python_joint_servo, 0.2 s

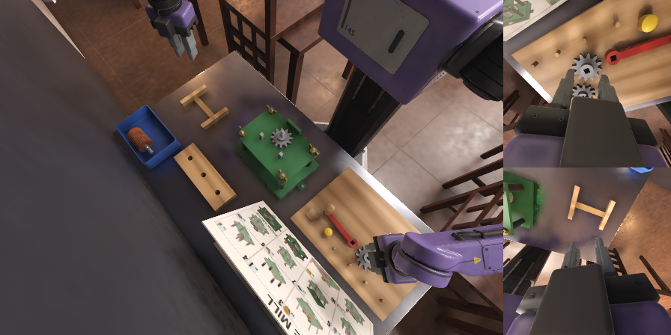R joints 120 58 74 101 -33 -118 48, 495 -278 261, 0 1 -100, 54 -84 -1, 28. L joints 123 86 45 115 -65 -93 24, 417 408 67, 0 0 -100, -53 -85 0, 42. Torso joints 778. Base. Camera 633 249 736, -16 -32 -93, -80 59 -6
right.servo_j([2.089, 1.017, 1.292, 1.761, -0.575, -2.065, 0.845])
right.gripper.move(0.028)
left.servo_j([2.146, 1.505, 0.782, 1.999, -1.142, -1.628, 0.417])
left.gripper.move(0.042)
torso.move(0.778)
base.move(0.000, 0.000, 0.000)

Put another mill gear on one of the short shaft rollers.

left.servo_j([2.140, 1.502, 0.778, 1.996, -1.150, -1.616, 0.413])
